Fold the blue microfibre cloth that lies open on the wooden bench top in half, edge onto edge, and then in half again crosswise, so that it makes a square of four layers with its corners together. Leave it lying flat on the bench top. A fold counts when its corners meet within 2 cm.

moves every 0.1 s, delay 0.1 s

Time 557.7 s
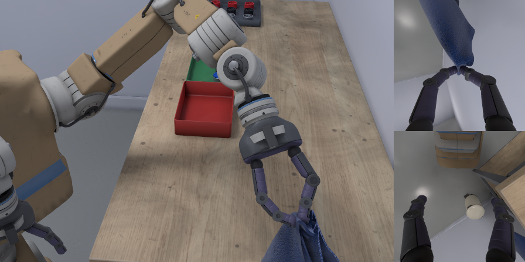C536 R425660371500600500577500563126t500426646i500574647e380586343 L537623367532563429594472518000t500507646i500490646e490579468

hold
hold
hold
hold
hold
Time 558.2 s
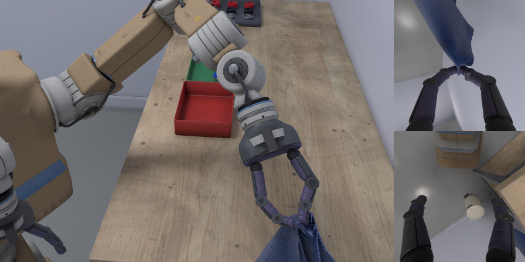C536 R425660371500600500577500563126t500426646i500574647e380586343 L537624367532563429594472518000t500507646i500490646e491579468

hold
hold
hold
hold
hold
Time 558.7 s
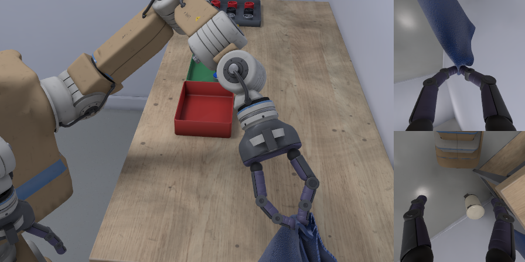C536 R425660371500600500577500563126t500426646i500574647e380586343 L537624367532563430594472518000t500507646i500490646e491579468

hold
hold
hold
hold
hold
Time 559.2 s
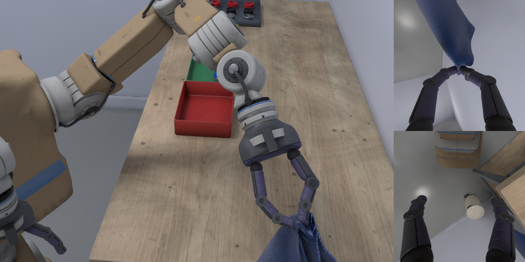C536 R425660371500600500577500563126t500426646i500574647e380586343 L537624367532563430594472518000t500507646i500490646e491579468

hold
hold
hold
hold
hold
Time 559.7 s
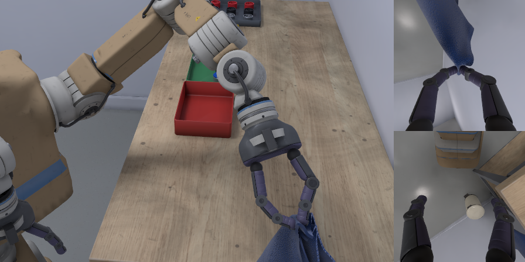C536 R425660371500600500577500563126t500426646i500574647e380586343 L537624367532563430594472518000t500507646i500490646e491579468

hold
hold
hold
hold
hold
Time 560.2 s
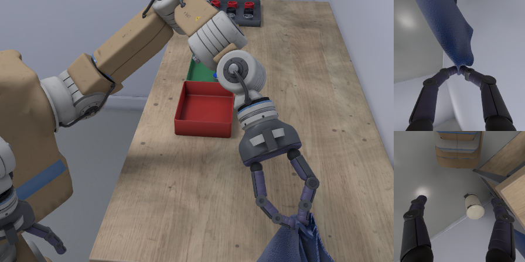C536 R425660371500600500577500563126t500426646i500574647e380586343 L537624367532563430594472518000t500507646i500490646e491579468

hold
hold
hold
hold
hold
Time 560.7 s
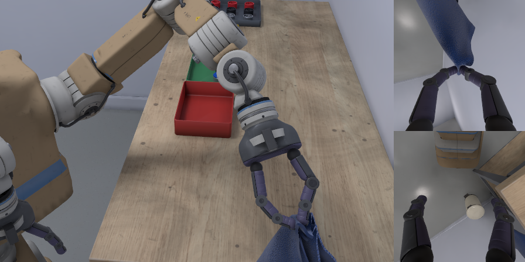C536 R425660371500600500577500563126t500426646i500574647e380586343 L537624367532563430594472518000t500507646i500490646e491579468

hold
hold
hold
hold
hold
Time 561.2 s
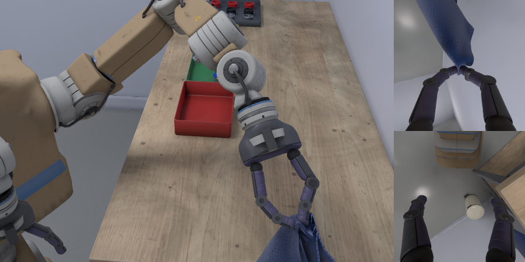C536 R425660371500600500577500563126t500426646i500574647e380586343 L537624367532563430594472518000t500507646i500490646e491579468

hold
hold
hold
hold
hold
hold
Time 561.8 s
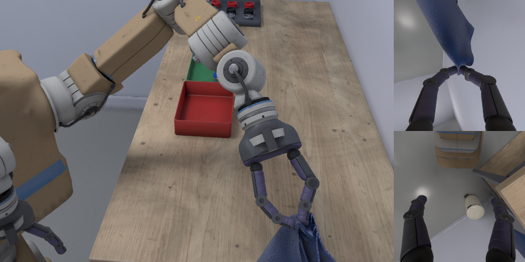C536 R425660371500600500577500563126t500426646i500574647e380586343 L537624367532563430594472518000t500507646i500490646e491579468

hold
hold
hold
hold
hold
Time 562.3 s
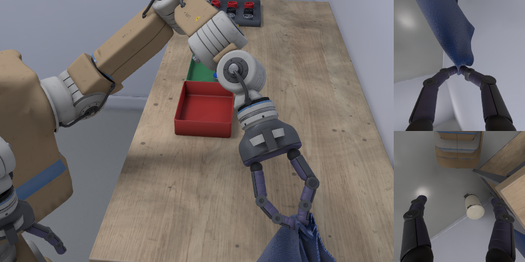C536 R425660371500600500577500563126t500426646i500574647e380586343 L537624367532563430594472518000t500507646i500490646e491579468

hold
L496501507500497502500
L493504516501495505500
L489506526501492509500
L487509533502489512500
L487509535502488513500
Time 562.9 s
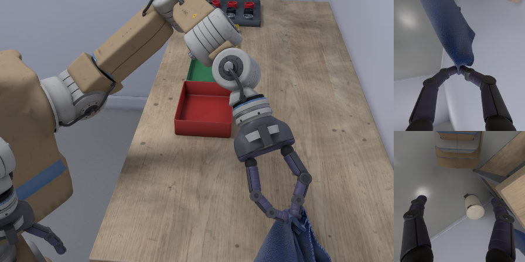C536 R425660371500600500577500563126t500426646i500574647e380586343 L534626373533566432595478524000t500507646i500490646e490580473

L487509534503488514500
L487507533503488514500
L488504531503488514500
L489502529502487514500
L490501527501486513500
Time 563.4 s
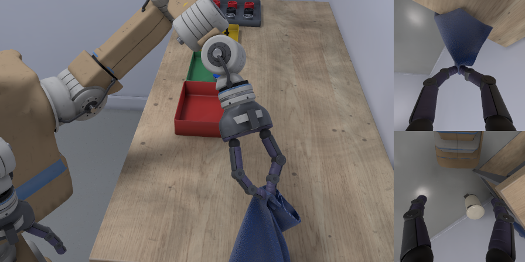C536 R425660371500600500577500563126t500426646i500574647e380586342 L528631391529576441590500545000t500507646i500490646e488582484

L490500525500486513500
L491499523500487513500
L491499522501487513500
L491499522501487514500
L491499522500487513500
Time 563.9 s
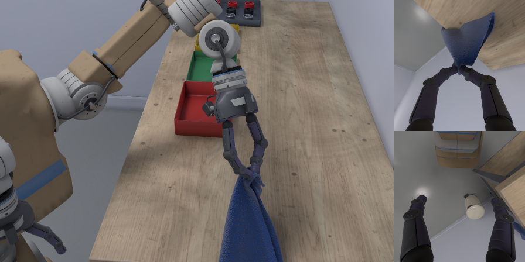C536 R425660372500600500577500563126t500426646i500574647e380586342 L524632405524582448573520565000t500507646i500491646e486584492

L491499525500486513500
L489500529501486513500
L488500532501487513500e491502515
L488500535501488513500e485499518
L487500536501488512500e482498519
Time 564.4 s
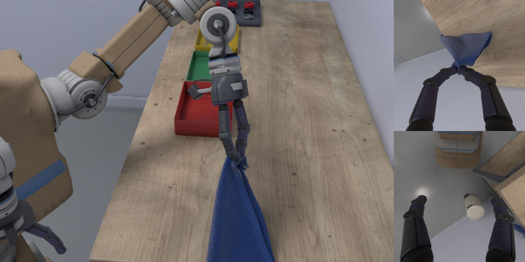C536 R425660372500600500577500563126t500426646i500574647e380586342 L519633419515587453548535580000t500507646i500491646e484587499

L486502533502486510500e482498517
L485504528503485508500e481496515
L486508522503483506500i500542469e482496512
L490511516503483505500e485496508
L501517512503484505500e494497502
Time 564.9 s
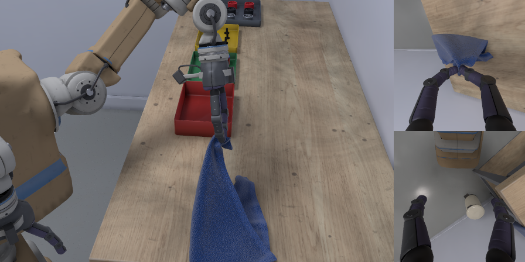C536 R425660372500600500577500563126t500426646i500574647e380586342 L512635435512590458518540590000t500506646i500491646e474587509

L513522510503485505500e505501497
L522523510503487504500
L527522512502489503500
L529519515502494500500
L528515518503499495500
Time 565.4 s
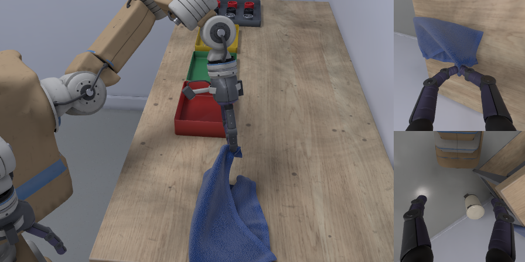C536 R425660371500600500577500563126t500426646i500574647e380586343 L520647442514593465491536593000t500507646i500491646e475588509

L529512521503502492500
L530509522503504491500
L530507522503505490500
L530507522504506490500
L529507523504506490500
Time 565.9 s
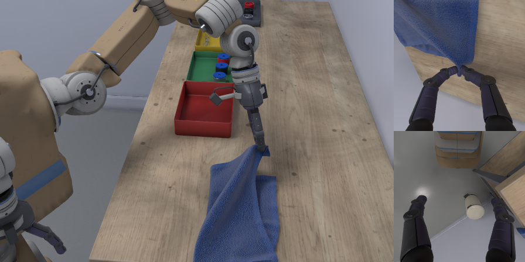C536 R425660372500600500577500563126t500426646i500574647e380586342 L537654453524592469499532595000t500507646i500491646e477592510

L529507523504505490500
L529507523504505489500
L528508522504507489500
L525509519505510492500
L521510515507512495500
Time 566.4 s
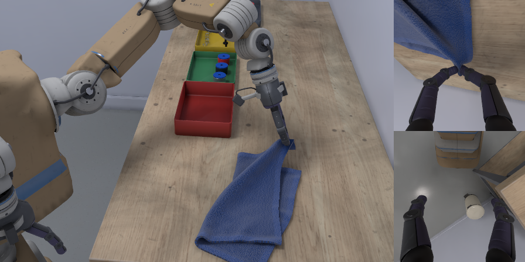C536 R425660372500600500577500563126t500426646i500574647e380586342 L553659465536589472515524596000t500507646i500491646e479595511

L517509510509513499500
L515508508510514502500
L512509506510515504500
L509509504509515504500
L506507503507512503500
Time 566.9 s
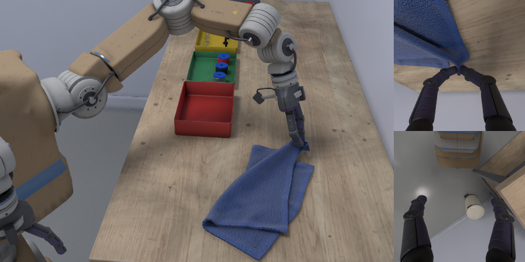C536 R425660371500600500577500563126t500426646i500574647e380586342 L563666471529593477539510591000t500507646i500491646e487594500

L503504501505508502500
L500501501503504500500
hold
L498498500500500500500
L498498500
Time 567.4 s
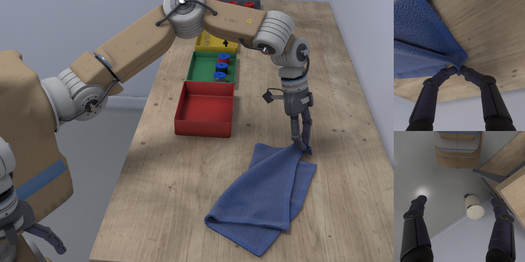C536 R425660371500600500577500563126t500426646i500574647e380586342 L565668472523595481551504586000t500507646i500491646e492593493

hold
L498499500
L501500500
L504500499500499499500
L505501498500498499500
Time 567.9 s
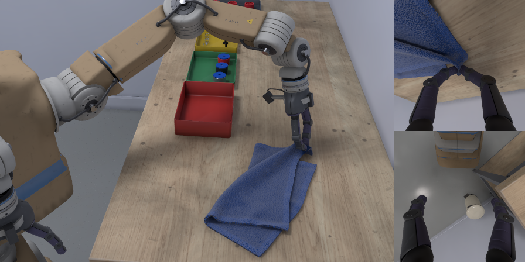C536 R425660372500600500577500563126t500426646i500574647e380586342 L566669472523596481551505586000t500507646i500491646e492593492

L505500498500498499500
L502499498
hold
hold
L498498501500499500500
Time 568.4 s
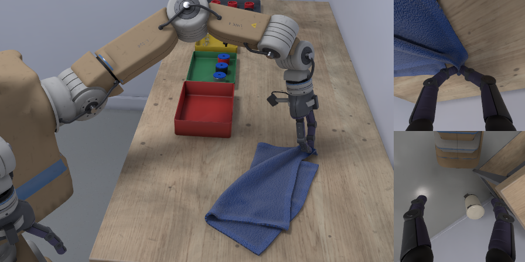C536 R425660371500600500577500563126t500426646i500574647e380586342 L568669471524595482549504587000t500507646i500491646e494594490

hold
hold
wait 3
L497498500
hold
hold
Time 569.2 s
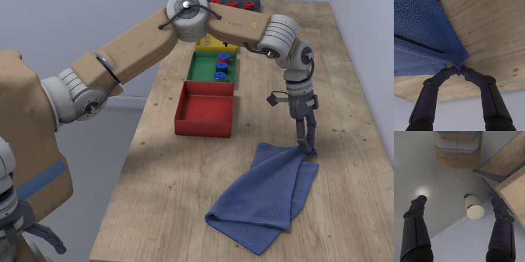C536 R425660371500600500577500563126t500426646i500574647e380586342 L568669471524595482548504587000t500507646i500491646e494594490

hold
L499497500t500473482i500538474
L499496500t500493493i500516490
L499495500t500519500i500486500
L498492501t500527500i500474501
L497483499t500528501i500469502
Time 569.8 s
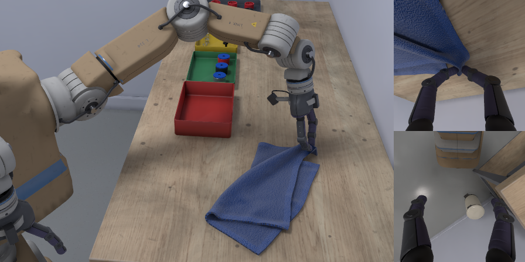C536 R425660371500600500577500563126t500426646i500574647e380586342 L569668471524595482548504587013t500517645i500487645e494593489

L496473495500501500500t500514500i500482501
L491466484500504499500t500503500i500494500
L486467473500508499500
L482475465500510499500
L479484460500510499500t500499500
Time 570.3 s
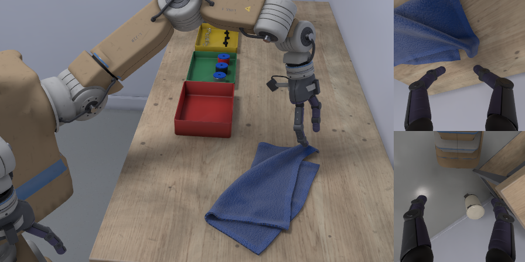C536 R425660371500600500577500563126t500426646i500574647e380586342 L565654462524595481555503583055t500536646i500464646e491586486

L478492456500510499500
L478498456500511499500
L477502455499511499500
L478503454499510499500
L478504455499509499500
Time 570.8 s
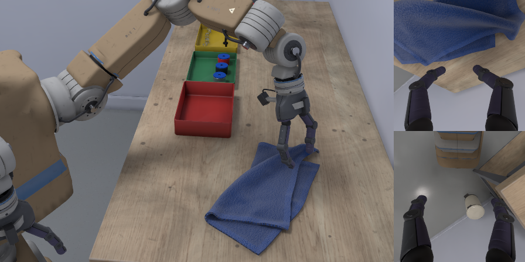C536 R425660371500600500577500563126t500426646i500574647e380586342 L554653438522595477570501571055t500536646i500464646e488581483

L478507456499510499500
L479511457499509499500
L480515460499508499500
L484515469499506499500
L489512479499504499500
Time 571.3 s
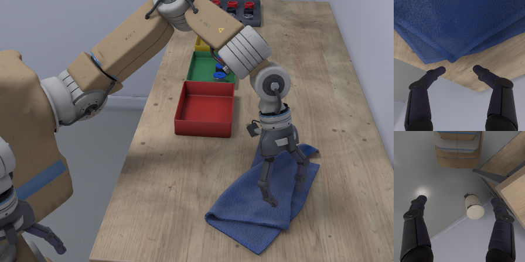C536 R425660371500600500577500563126t500426646i500574647e380586343 L544659415520594473580500559055t500536646i500464646e491581476

L493506490
L497501497
hold
hold
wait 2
L499503502500502500500
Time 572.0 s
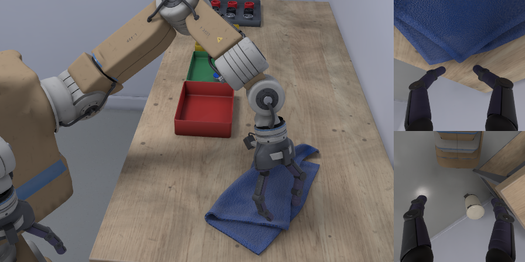C536 R425660371500600500577500563126t500426646i500574647e380586343 L542662411520594472582500558055t500536646i500464646e492582473

L499507503500504500500
L500510503500505500500
L500511503500505500500
L499512502500504500500
L498512501
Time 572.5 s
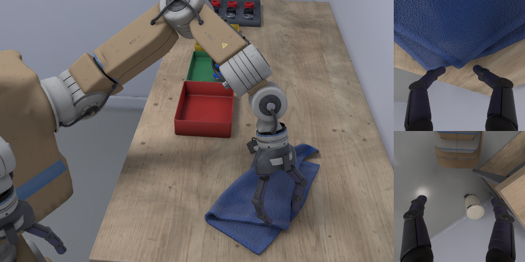C536 R425660372500600500577500563126t500426646i500574647e380586343 L543668413517594471586500552055t500536646i500464646e494584474

L498509500
L499506500
hold
hold
hold
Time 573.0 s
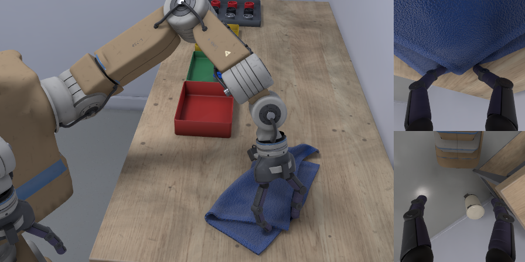C536 R425660371500600500577500563126t500426646i500574647e380586342 L543672412517594470586500551055t500536646i500464646e495587474

Lt500495500i500505500
hold
Lt500495500i500505500
Lt500495500i500505500
Lt500495500i500505500
Lt500495500i500505500
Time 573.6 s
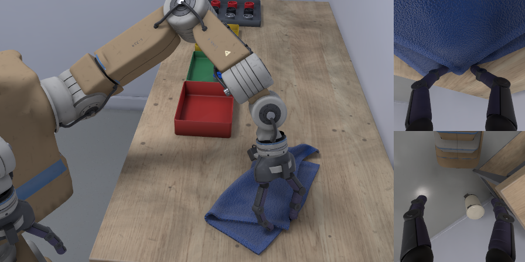C536 R425660371500600500577500563126t500426646i500574647e380586343 L543672412517594470586500551043t500529646i500470646e495587474

Lt500495500i500505500
Lt500495500i500505500
Lt500495500i500505500
Lt500495500i500505500
Lt500495500i500505500
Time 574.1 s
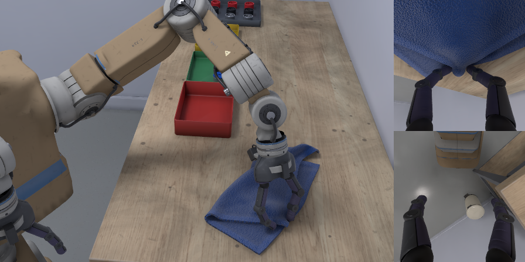C536 R425660371500600500577500563126t500426646i500574647e380586343 L543672412517594470586500551028t500522646i500477647e495587474

Lt500495500i500505500
Lt500495500i500505500
Lt500495500i500505500
Lt500495500i500505500
Lt500495500i500505500
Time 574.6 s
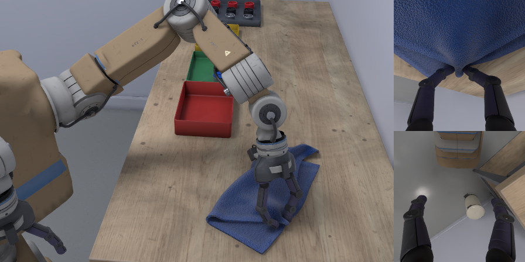C536 R425660372500600500577500563126t500426646i500574647e380586343 L543672412517594470586500551014t500514646i500483647e495587474

Lt500495500i500505500
Lt500494500i500506500
Lt500494500i500506500
Lt500493499i500507499
Lt500497499i500505499
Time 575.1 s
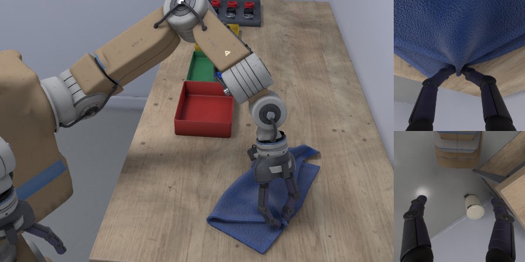C536 R425660372500600500577500563126t500426646i500574647e380586343 L543672412517594470586500551004t500508648i500488648e495587474

Lt500484492i500522490
L498499500t500473484i500537477
Lt500465476i500547464
hold
Li500546465
Lt500467477
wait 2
L498494500
L497490500
L497486499
L496485499
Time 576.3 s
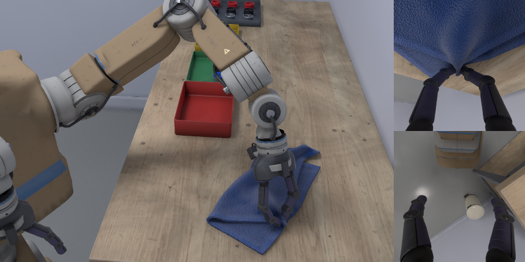C536 R425660371500600500577500563126t500426646i500574647e380586343 L543670412517594470586500551000t500506647i500489647e495586474

L497484499
L497486499
L497491500
L498495500
hold
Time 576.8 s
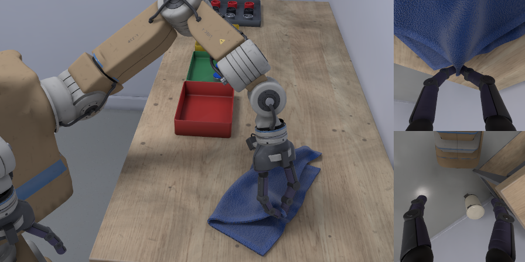C536 R425660371500600500577500563126t500426646i500574647e380586343 L542664412517594470586500551000t500506647i500489647e493583474

hold
hold
hold
L495493498500503500500
L491488495500506500500
L487483491499509500500
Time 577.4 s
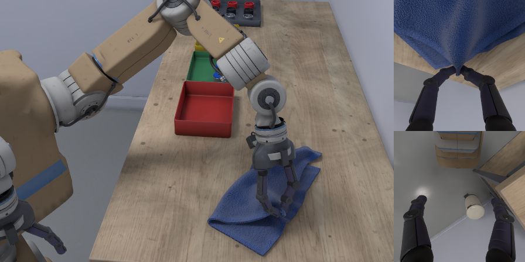C536 R425660372500600500577500563126t500426646i500574647e380586343 L541662411516594470588500548000t500506647i500489647e492582474

L485481489499511500500
L484480488499512499500
L483482487499513499500
L481491486499513500500
L481499486499513500500
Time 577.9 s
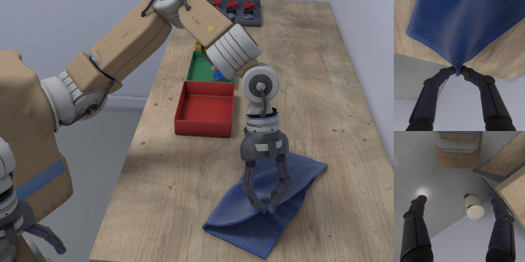C536 R425660371500600500577500563126t500426646i500574647e380586343 L533654404510593466596500528000t500506647i500489647e489578473

L484504489499510500500
L488505492499507500500
L493503496
L497500499499501500500
hold
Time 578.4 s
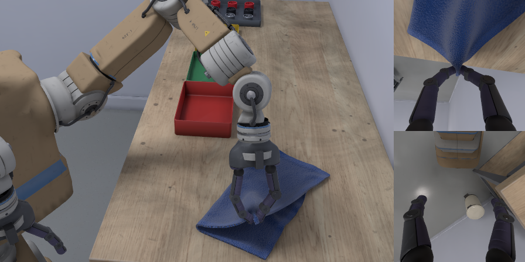C536 R425660371500600500577500563126t500426646i500574647e380586343 L527656400505593463599500516000t500506646i500489647e489578472

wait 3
L499499501
hold
L499499500
hold
L499498500
hold
L499500499
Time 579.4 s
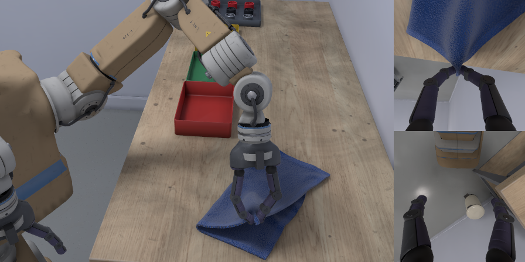C536 R425660371500600500577500563126t500426646i500574647e380586343 L528656400505593463599500516000t500506646i500489647e490579472

L501503497500498499500
L503506494500496499500
L504510493500494500500
L504512493500494500500
L504513493500494499500
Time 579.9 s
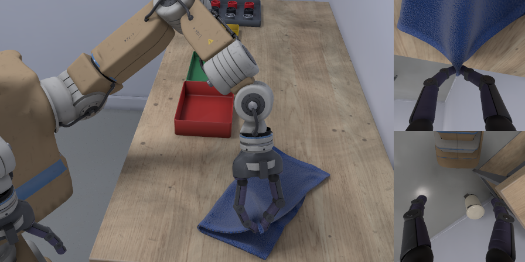C536 R425660371500600500577500563126t500426646i500574647e380586343 L530661397508593464598500522000t500506646i500489647e491580469

L503514494500496499500
L502515496
L501513497
L500510499
L499505500
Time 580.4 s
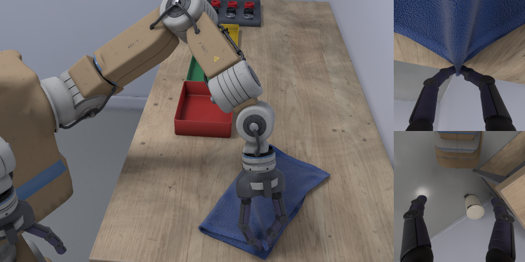C536 R425660371500600500577500563126t500426646i500574647e380586343 L532669395510593464596500526000t500506646i500489647e494584465

hold
L499499500
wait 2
L498498500t500472481i500541471
Lt500493493i500518488
Lt500519499i500488498
Lt500528500i500475500
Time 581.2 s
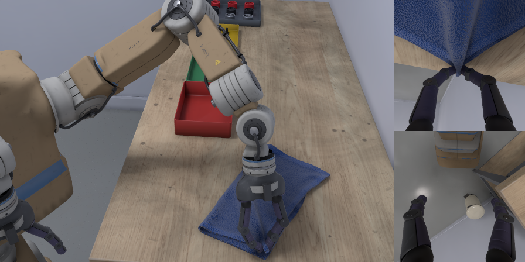C536 R425660371500600500577500563126t500426646i500574647e380586343 L532670394510593464596500526002t500508645i500490646e495584465

Lt500530501i500471502
Lt500515500i500482501
Lt500503500i500494500
hold
Li500501500
hold
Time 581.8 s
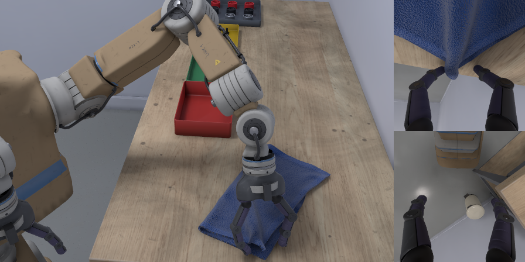C536 R425660371500600500577500563126t500426646i500574647e380586343 L532670394510593464596500526055t500536646i500464647e495584465

L498496500
L498494500
L499488501500499500500
L501478503500497500500
L503472507500493500500e496494505
L505471511500489500500e496495507
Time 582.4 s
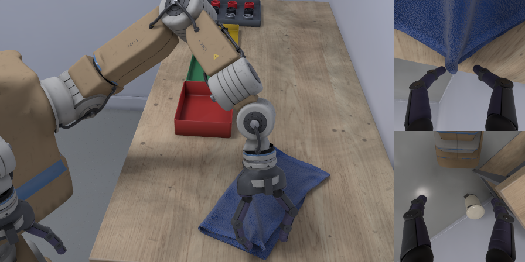C536 R425660371500600500577500563126t500426646i500574647e380586343 L533665395511593464596500528054t500536646i500465647e494582466

L509475516500485500500
L513481520500483500500
L515486524500481500500
L516490525501482500500
L517493526501482500500
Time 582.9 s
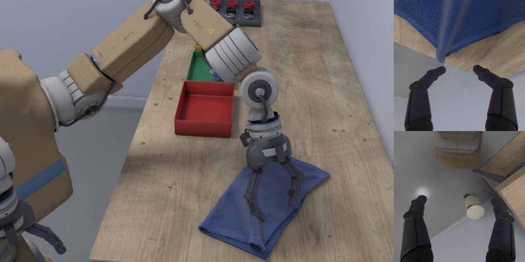C536 R425660371500600500577500563126t500426646i500574647e380586343 L539654404520593468585500553054t500536646i500465647e491580472

L516496524500482500500
L515498524500481499500
L516499524501481499500
L516500524500482500500
L516502525500482500500
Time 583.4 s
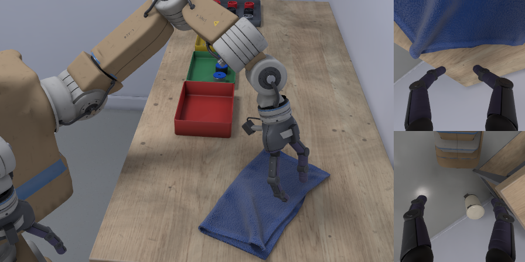C536 R425660372500600500577500563126t500426646i500574647e380586342 L549653418530593477562500579054t500536646i500465647e490580475

L517502526500482500500
L517502526501482499500
L517503527501482499500
L518504528500481500500
L520507530500481500500
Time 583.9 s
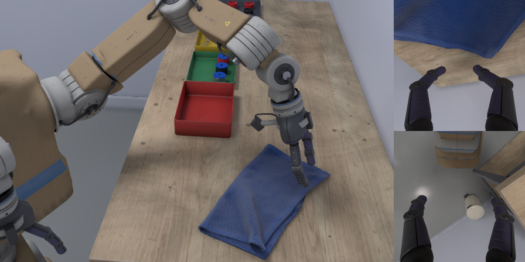C536 R425660371500600500577500563126t500426646i500574647e380586342 L559655432535593488532500595054t500536646i500465647e492582476

L522510531500482499500
L520511529501484499500
L515511524501488500500
L509507516500492500500
L503502507
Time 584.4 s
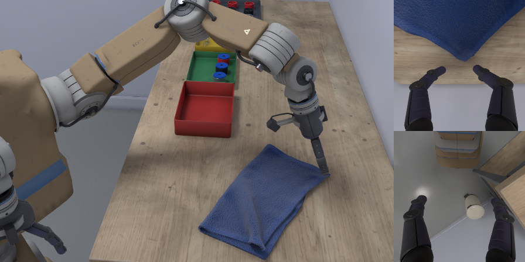C536 R425660372500600500577500563126t500426646i500574647e380586342 L570661448537593499502500600054t500536646i500465647e496587475

hold
hold
hold
hold
L499503500500499499500
L499507501500498499500
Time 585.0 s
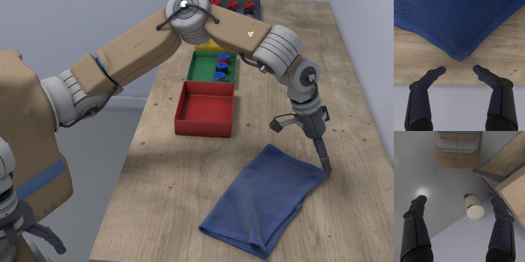C536 R425660371500600500577500563126t500426646i500574647e380586342 L571662449537593500499500600054t500536646i500465647e496588475

L499510501500497500500
L500512501500497500500
L499512500500498499500
L498511500
L498508500
